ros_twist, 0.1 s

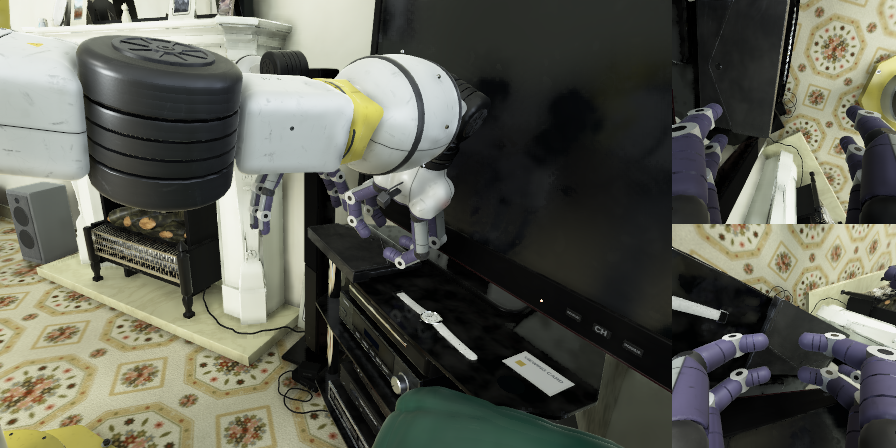R 859 119 80, -17 46 -87, -63 63 46, 43, tips 29 -35 211, 29 34 210, -29 34 210, -29 -35 210. L 698 292 94, 12 -5 -99, -92 -38 -9, 202, tips 29 117 235, 29 -117 235, -29 -117 235, -29 117 234. Camera 616 -678 413, 16 93 -34, 99 -16 3

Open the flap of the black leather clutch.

right_twist: {linear: {x: 0.000, y: 0.000, z: 0.000}, angular: {x: 0.00, y: 0.00, z: 0.00}}
right_gripper: {position: 0.043}
right_thumb: {thumb_x: 0.000, thumb_y: 0.000, thumb_z: 0.000}
right_index: {index_x: 0.000, index_y: 0.000, index_z: 0.000}
right_middle: {middle_x: 0.000, middle_y: 0.000, middle_z: 0.000}
right_ring: {ring_x: 0.000, ring_y: 0.000, ring_z: 0.000}
left_twist: {linear: {x: -0.070, y: 0.096, z: -0.077}, angular: {x: 0.07, y: -0.19, z: -0.09}}
left_gripper: {position: 0.202}
left_thumb: {thumb_x: 0.000, thumb_y: 0.000, thumb_z: 0.000}
left_index: {index_x: 0.000, index_y: 0.000, index_z: 0.000}
left_middle: {middle_x: 0.000, middle_y: 0.000, middle_z: 0.000}
left_ring: {ring_x: 0.000, ring_y: 0.000, ring_z: 0.000}
